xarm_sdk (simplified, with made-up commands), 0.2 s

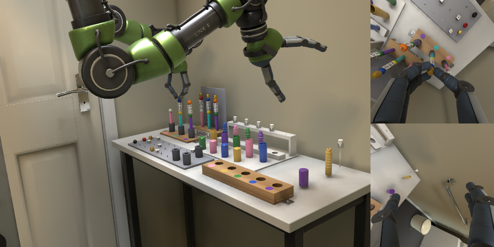R 579 -348 300, 78 -24 -58, 47 -39 79, 126, tips 0 -75 146, 12 74 147, -12 74 147. L 653 295 170, 0 -1 -100, -55 84 -1, 3, tips 0 10 145, 12 -11 147, -12 -9 146. Base. Camera -174 -952 416, 55 80 -24, 81 -58 -7
right.set_servo_cartesian([578.5, -348.3, 299.6, 126.0, -11.2, 65.2])
right.set_gripper_position(850)
right.move_thumb(0.0, -74.9, 145.6)
right.move_index(11.5, 73.7, 146.7)
right.move_middle(-11.5, 73.7, 146.7)
left.set_servo_cartesian([652.7, 295.0, 170.3, -179.4, -0.3, -146.9])
left.set_gripper_position(17)
left.move_thumb(0.0, 10.0, 145.4)
left.move_index(11.5, -10.6, 147.1)
left.move_middle(-11.5, -8.6, 146.5)
base.move(0.0, 0.0, 0.0)

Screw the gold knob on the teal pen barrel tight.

right.set_servo_cartesian([578.4, -348.4, 299.7, 126.0, -11.2, 65.2])
right.move_index(11.5, 73.6, 146.8)
right.move_middle(-11.5, 73.6, 146.8)
left.set_servo_cartesian([653.6, 295.9, 170.5, -180.0, 0.1, -181.9])
left.set_gripper_position(0)
left.move_thumb(0.0, 2.8, 142.9)
left.move_index(11.5, -4.0, 144.9)
left.move_middle(-11.5, -3.6, 144.5)
base.move(0.0, 0.1, 0.0)
